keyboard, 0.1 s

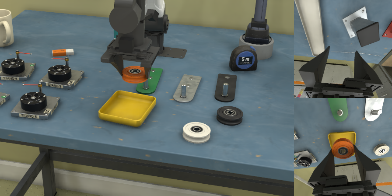R -20 505 1029, -2 100 -4, 97 1 -23, 59. L 533 479 899, -1 100 -6, 96 -1 -28, 75. Camera 594, 1 49 87, 100 -2 0

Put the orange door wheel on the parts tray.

R> a3 f9 s6 i1 x10
